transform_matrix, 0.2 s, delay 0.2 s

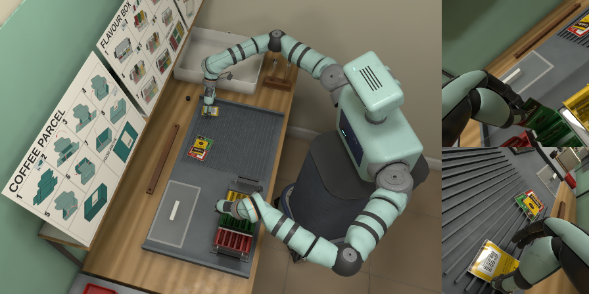R 565 -394 50, -5 -8 -100, 47 88 -10, 57, tips 13 4 105, 18 74 105, 3 74 105. L 625 126 142, -9 -13 -99, -89 45 3, 0, tips 13 -33 104, 18 -45 105, 3 -45 105. Base. Camera 781 581 1343, -14 -50 -85, -97 23 2
right matrix: -0.882 0.468 -0.051 0.565 0.471 0.878 -0.082 -0.394 0.007 -0.096 -0.995 0.050; gripper: 0.057; thumb: 0.013 0.004 0.105; index: 0.018 0.074 0.105; middle: 0.003 0.074 0.105
left matrix: -0.445 -0.890 -0.095 0.625 -0.882 0.454 -0.128 0.126 0.157 0.027 -0.987 0.142; gripper: 0.000; thumb: 0.013 -0.033 0.104; index: 0.018 -0.045 0.105; middle: 0.003 -0.045 0.105
base: 0.000 0.000 0.000

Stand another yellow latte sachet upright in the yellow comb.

right matrix: -0.881 0.470 -0.051 0.563 0.473 0.877 -0.085 -0.393 0.004 -0.099 -0.995 0.050; middle: 0.003 0.075 0.106
left matrix: -0.444 -0.891 -0.094 0.624 -0.882 0.453 -0.129 0.127 0.158 0.026 -0.987 0.143; thumb: 0.014 -0.040 0.102; index: 0.018 -0.041 0.104; middle: 0.004 -0.041 0.103
